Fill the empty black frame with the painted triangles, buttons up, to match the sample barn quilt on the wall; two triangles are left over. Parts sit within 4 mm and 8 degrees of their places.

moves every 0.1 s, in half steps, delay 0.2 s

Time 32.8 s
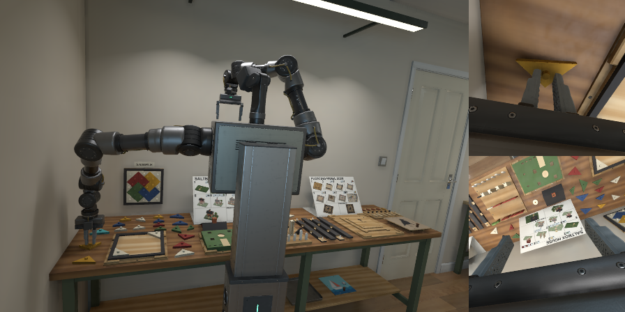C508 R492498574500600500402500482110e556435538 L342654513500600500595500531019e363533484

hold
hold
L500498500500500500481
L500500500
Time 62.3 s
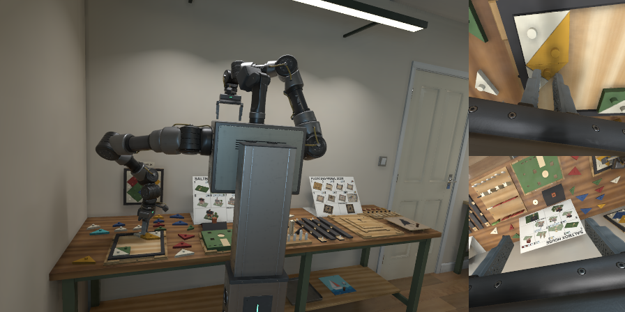C508 R492498574500600500402500482110e556435539 L395647538487599500501500400020e366535511

L433488410502420494500
L424488399503408492500
L418492392504400493500
L417496390504398493500
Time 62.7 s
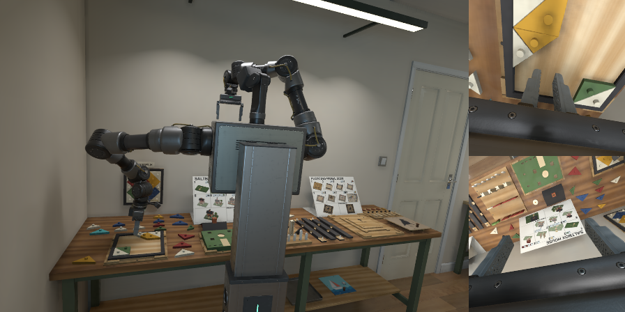C508 R492498574500600500402500482110e556435538 L383644522491600496549500413020e363531489

L418502392506400496500
L417506394508400496500
L422508400507406498500
Re500498500 L429510411507418498500e516484440
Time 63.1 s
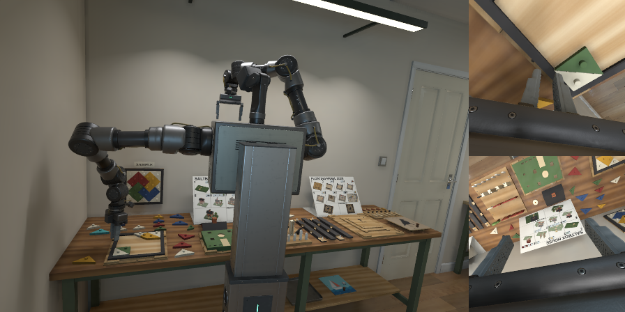C508 R492498574500600500402500482110e556435538 L369643504498600495590500456020e365524467

L446510433506438500500e508490465
L466512457504458501500e501492490
L481522475502476501500e492498518
L492538491e487512540
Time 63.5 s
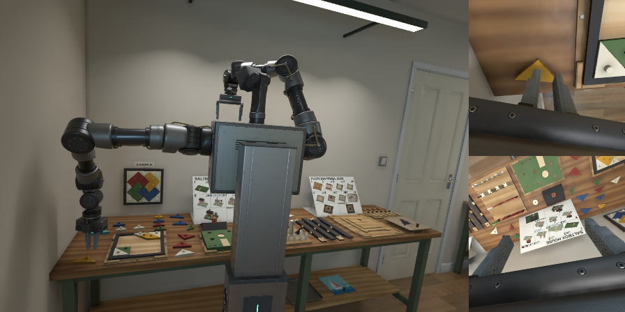C508 R492498574500600500402500482110e556435539 L356645488500600500600500507020e367521460

L498546499e486522548
L501540503e490524541
L500526500e493516527
hold
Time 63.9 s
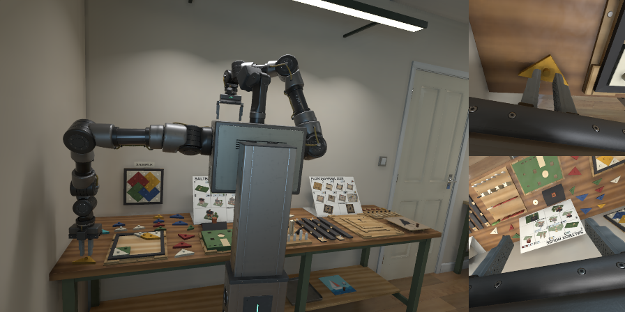C508 R492498574500600500402500482110e556435538 L354653486500600500599500514020e365524468

hold
hold
hold
L502500501500500500480
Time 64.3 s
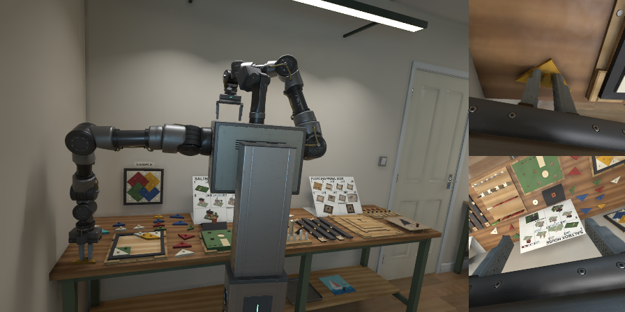C508 R492498574500600500402500482110e556435538 L354655486500600500599500514020e365525469

hold
L500500500
hold
L500498500
